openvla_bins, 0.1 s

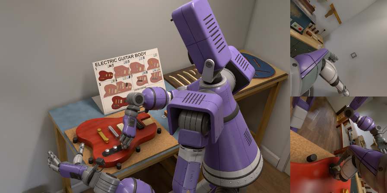R -104 227 1577, -45 78 42, 17 54 -83, 17, tips 15 24 124, 15 69 125, 7 43 70, -10 40 63. L -286 196 1205, -31 -57 76, 95 -24 21, 96, tips 15 12 123, 21 -106 124, 4 -106 125, -13 -107 122. Base. Camera 1181, 5 -81 -58

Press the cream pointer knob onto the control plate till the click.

128 128 128 128 128 128 41 128 128 128 128 127 128 128 128 128 128 128 129 128 128 128 128 128 128 255 128 128 128 128 128 128 128 128 128 128 128 128 128 128 128
